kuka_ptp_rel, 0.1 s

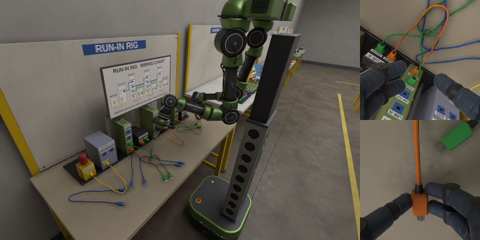R joints -10 2 74 -28 -103 -35, 427 -221 43, 11 -7 -99, 66 75 2, 13, tips 0 -16 144, 12 14 146, -12 14 146. L joints 42 -16 125 -20 -86 -100, 345 449 243, 41 -7 -91, -41 87 -26, 31, tips 0 24 145, 12 -23 147, -12 -23 146. Torso joints 817. Base. Camera -258 1066 843, 50 -71 -50, -80 -60 5

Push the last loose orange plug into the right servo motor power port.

R: PTP_REL {A1 0.04, A2 -0.71, A3 2.55, A4 0.00, A5 -1.12, A6 -0.73}
R: GRIP(0.0)
L: GRIP(30.2)
